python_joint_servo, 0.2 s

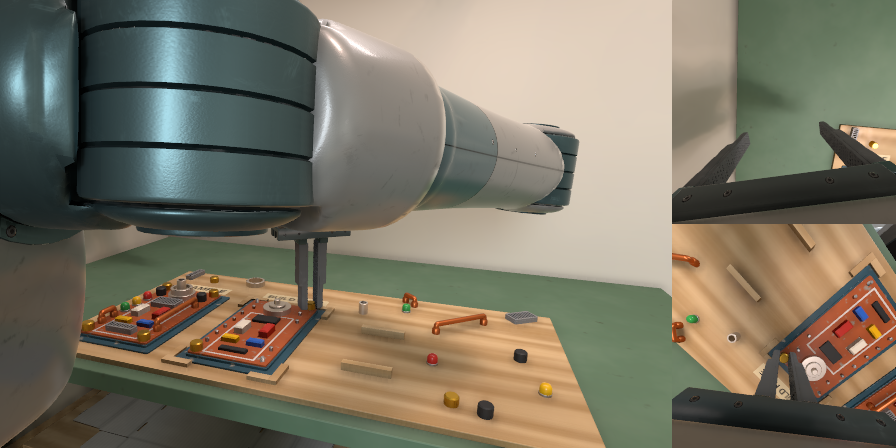R joints 83 40 -86 106 -96 91 -145, 590 -194 37, 0 0 -100, -51 86 0, 16. L joints 93 23 -89 47 -90 93 -152, 804 275 112, 0 0 -100, 8 -100 0, 128. Torso joints 662. Base. Camera -135 -332 328, 97 13 -20, 14 -99 3
right.servo_j([1.440, 0.692, -1.492, 1.847, -1.672, 1.593, -2.524])
right.gripper.move(0.016)
left.servo_j([1.619, 0.406, -1.560, 0.813, -1.562, 1.615, -2.651])
left.gripper.move(0.128)
torso.move(0.662)
base.move(0.000, 0.000, 0.000)

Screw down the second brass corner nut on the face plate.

right.servo_j([1.439, 0.690, -1.491, 1.846, -1.672, 1.595, -2.489])
right.gripper.move(0.000)
